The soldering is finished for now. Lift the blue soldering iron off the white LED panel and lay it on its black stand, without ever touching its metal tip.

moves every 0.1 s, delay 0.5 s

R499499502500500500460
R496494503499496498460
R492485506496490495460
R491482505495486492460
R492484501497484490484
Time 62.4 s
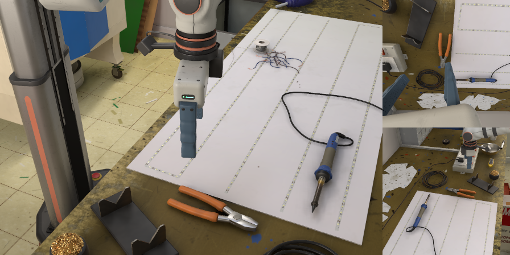C536 R503605403500600500511500599096e453536447

R496491497498484490500
R500497495499485490500
R504501495499485490500
R508505496500486489500
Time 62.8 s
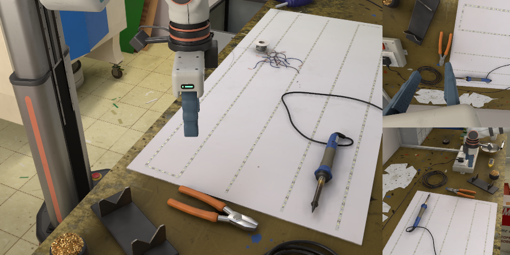C536 R501600404507600496498504600048e440534443

R512508498500487487500
R515511500500487487500
R519513502499487487500e497535494
R522513504499488486500e500537495
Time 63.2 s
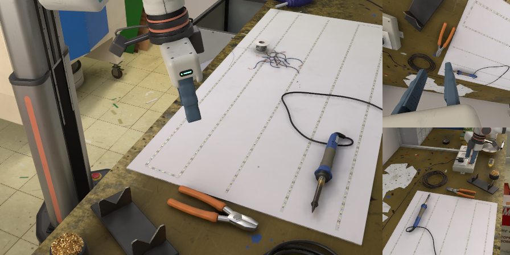C536 R500598402522598497478508597046e429542437

R526513506498489485500e502518498
R526513507497490485500e502507500
R526511510496491485500e503517499
R528511512496491484500e504534500
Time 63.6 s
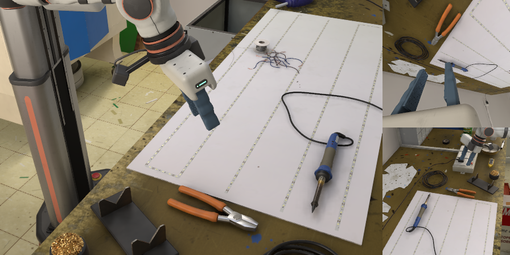C536 R506602401540592503460514591046e424555433

R529510514494491485500
R530509517492491487500
R532507518489491489500
R533505519486492491500
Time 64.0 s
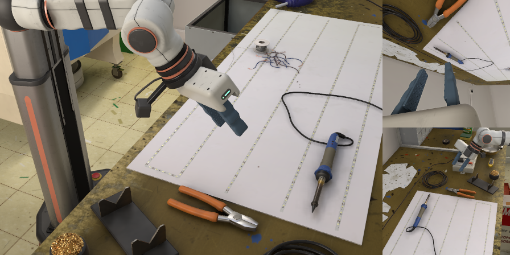C536 R519609404560580509449530581046e425567432

R534504519484494495500
R536502517483497499500
R536500518484500504500
R533499520485502509500
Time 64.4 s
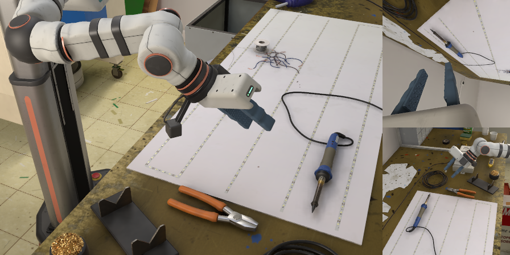C536 R530612409572569510446547570046e428581433

R530498523486503513500
R526497525487502514500
R524499525488501514500
R522503521487500512500
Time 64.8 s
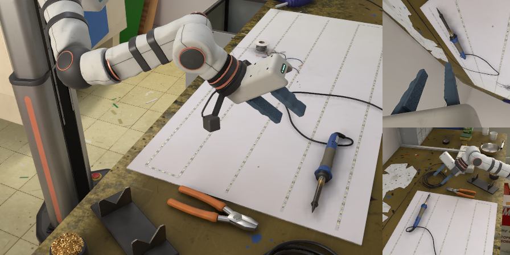C536 R546614416575566500444564552046e444601443

R516504513490499508500
R506502505495500503500
hold
R498500500500500500500
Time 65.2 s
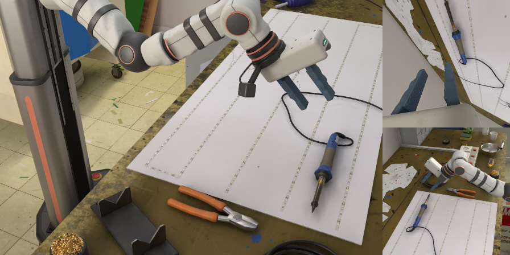C536 R561613428559579483431561540046e476600468

hold
hold
R499502501e500503499
R498507500e500509499
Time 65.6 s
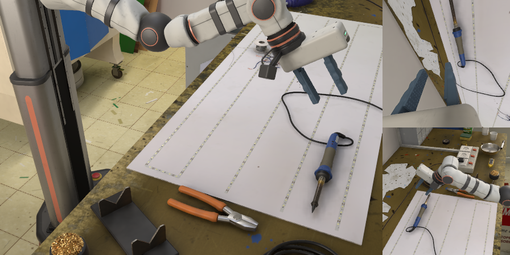C536 R565614431554581476426559533046e481596475

R498514500e500515499
R499520501e500520500
R500525501e499523500
R499526501e499524500
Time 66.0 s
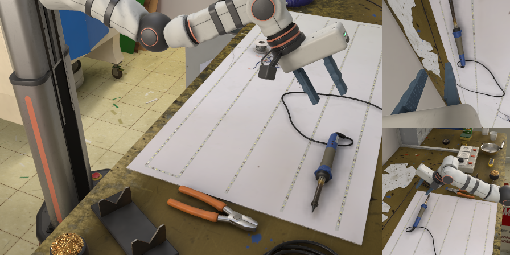C536 R565614431553581476426559533046e481596475

R499523502e499523500
R499521501e500522500
R499521501e500522500
R499520501e500521500
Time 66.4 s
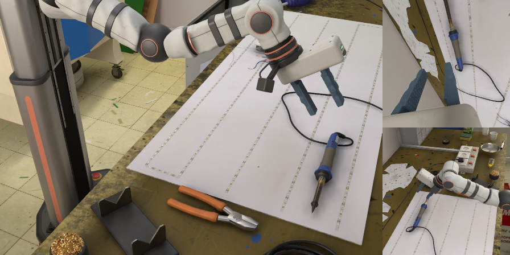C536 R565622431553581476426559533046e481602475

R499519501e500521500
R499519501e500521500
R499517501e501520500
R499511501e501515500
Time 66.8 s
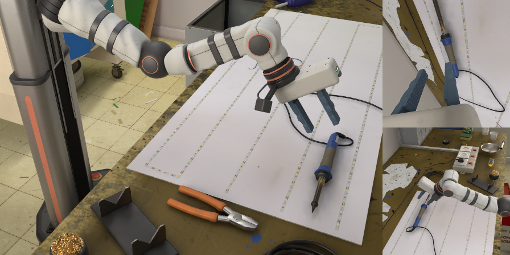C536 R565634431554581476426559533046e481615475

hold
hold
hold
hold
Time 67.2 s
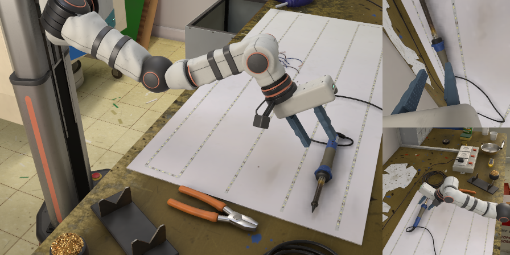C536 R565643431553581476426559533046e481624475

R500501500
R506509498499501502500
R512517495499502503500
R513518495499501503500
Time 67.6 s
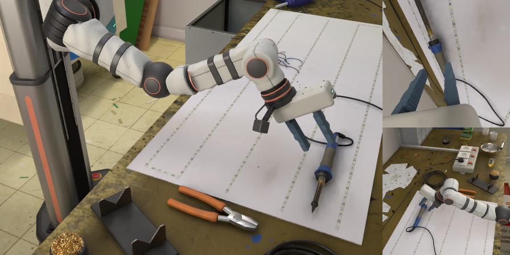C536 R565644431553581476426559533046e481626475

R510513495499501501500
R507509497499501500500
R504506498
R502503500
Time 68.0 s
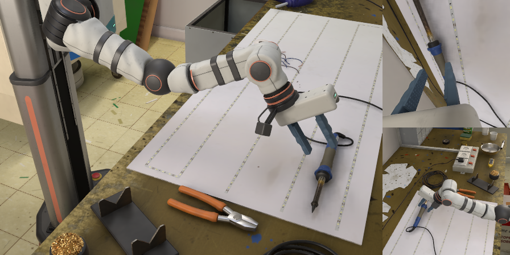C536 R567647430552582475425557534046e482624475

hold
hold
R499499501500500500488
hold
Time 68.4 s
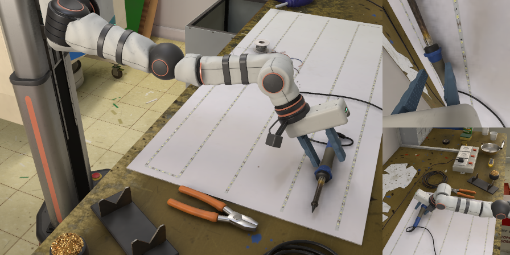C536 R572653428549583474424556535046e486614476

hold
hold
R498499501500500500480
hold
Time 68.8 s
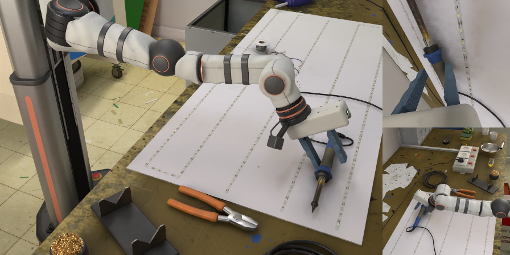C536 R572654428549583474424556535045e487611476

hold
hold
hold
hold
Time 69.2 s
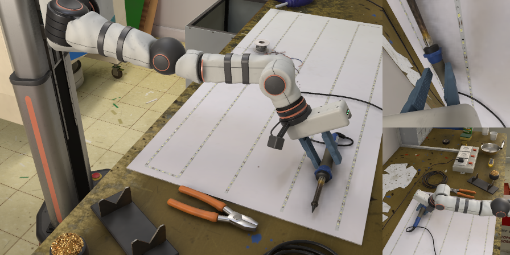C536 R572654428549583474424556535030e487611476

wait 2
R499494501e499496500
R499486501e499490500
R499479502e499486500
R498480502e499485500
R498483502e499484500
R499483501e499482500
R499483501e499483500
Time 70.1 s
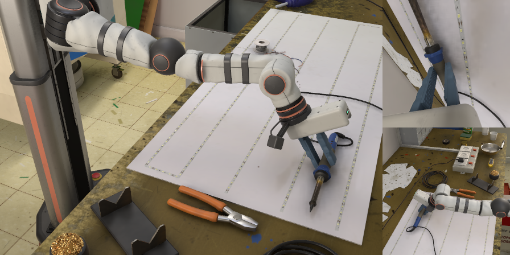C536 R572653427549583474424555535023e487611476

R499483501e499484500
R498487501e499487500
Re499491500
hold
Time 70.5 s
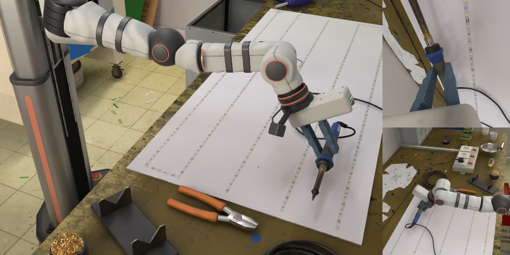C536 R572645428549583474424556535023e487604476

hold
hold
R499498502
R494497498499498501500
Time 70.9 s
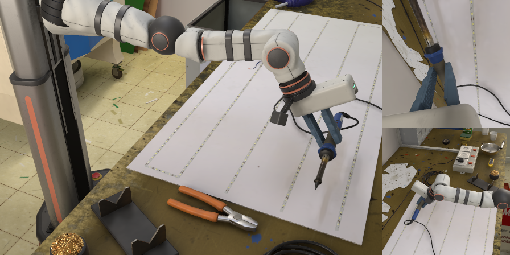C536 R572638428549583474424556535023e487598476

R482495488499494505500
R471494479500491509500
R462493474500489511500
R457492473499487511500
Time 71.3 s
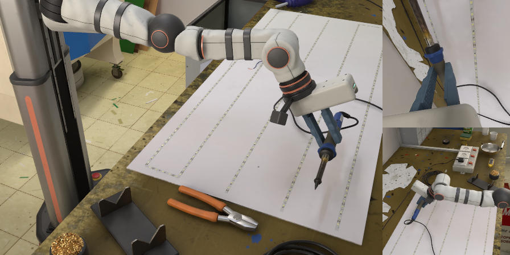C536 R572639428549583474424555535023e487597476

R455492473499486511500
R454493473499486511500
R453495475499486511500
R452496475499486510500
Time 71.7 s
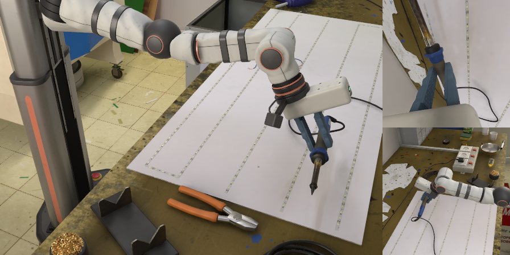C536 R564637421544587478416548526023e485599472

R451497476499486510500
R450498477498486510500
R450498477498486510500
R449499477498486510500
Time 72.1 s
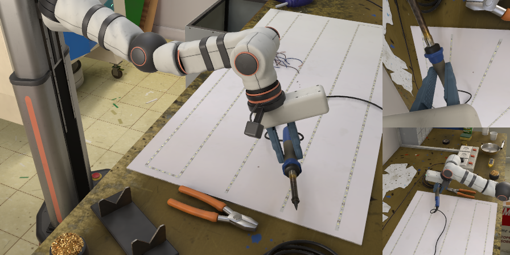C536 R542634407531594485405532503023e476602460

R449500478499486510500
R449500479499486510500
R449499480498486510500
R449498480498486511500
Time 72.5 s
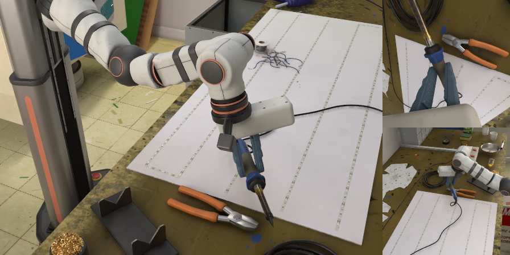C536 R524634398522597487403520484023e469604452

R449497480498487511500
R454497482498488510500
R460497485499489509500
R471497491499492507500
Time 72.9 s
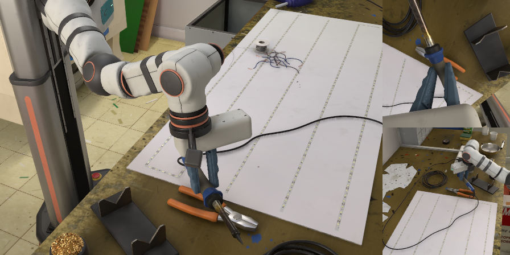C536 R502634387510599488407505463023e457605443

R486498497
R496499501
hold
R499499502
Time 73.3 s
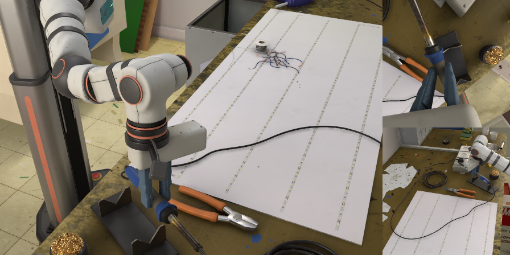C536 R480633378496599486419489443023e442602436

hold
hold
hold
R499513501
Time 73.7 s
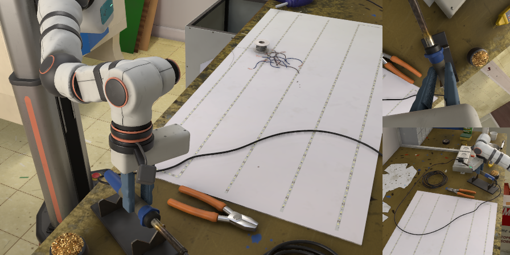C536 R476633376494599485421486441023e439601435

R498526501
R498526500
R499518501501500500500
R500512502
R500508502
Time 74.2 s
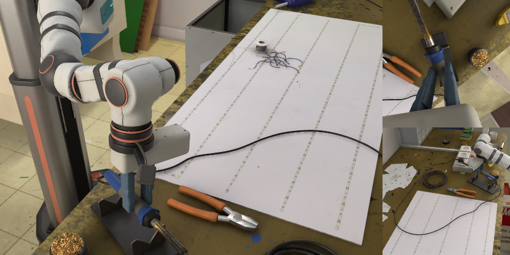C536 R476634376494599485421486441023e438601435

R499505502
R498503502500500500515
hold
hold
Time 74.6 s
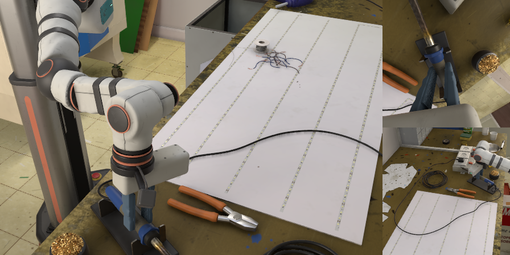C536 R476645376493599486421486441023e437604436

hold
hold
hold
hold
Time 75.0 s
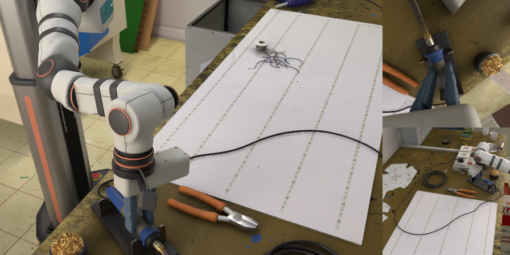C536 R476645376494599486421487440023e436604435

hold
hold
hold
hold
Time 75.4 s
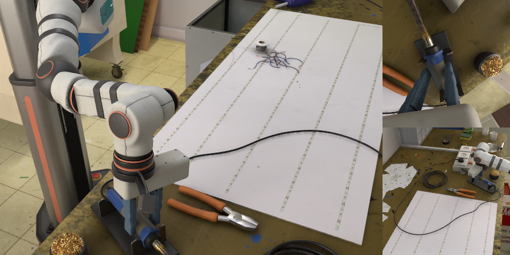C536 R476646376493599486421486441038e436604436

R499499503
R499499504
R500498503
hold
hold
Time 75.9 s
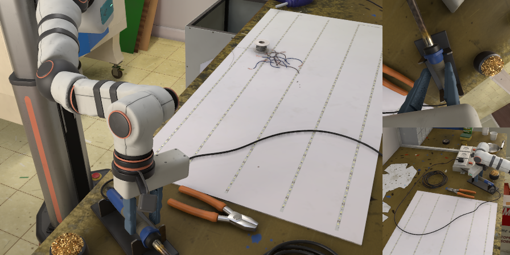C536 R476646376493599486421486441038e436604436

R499495502
R498489501499500500522
R500483499497500498500
R504477498496500497500
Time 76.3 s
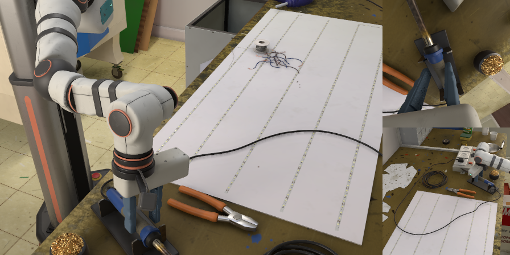C536 R476646376493599486421486441038e435604435

R506470498496499496500
R508465498495499496500
R508463499495499497500
R508466499496499497500
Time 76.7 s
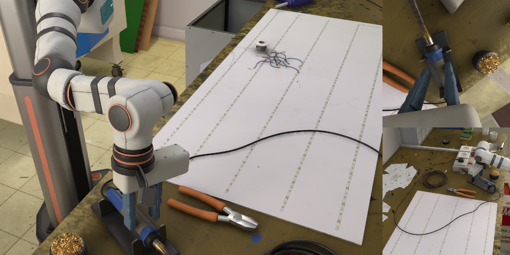C536 R476642376494599484421486441040e433601434

R505479500497500498500
hold
hold
hold
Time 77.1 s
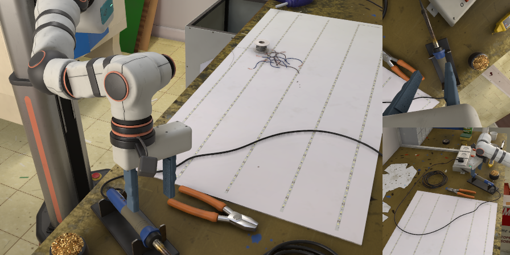C536 R479627374500597477421486441060e436599434

hold
hold
hold
hold
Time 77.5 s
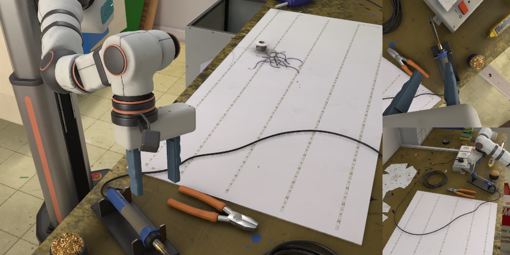C536 R481622374502597475420486441060e439598435

hold
hold
hold
hold
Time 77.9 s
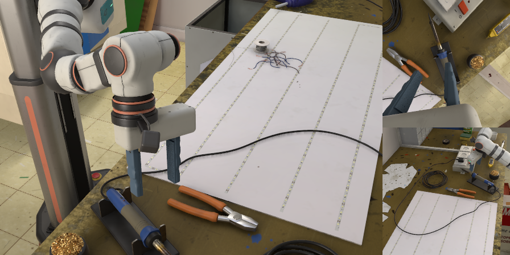C536 R481622374502597475420486441060e439599435

hold
hold
hold
hold
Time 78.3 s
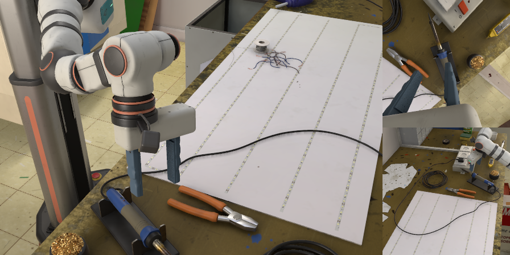C536 R481622374502597475420486441060e440599435

done
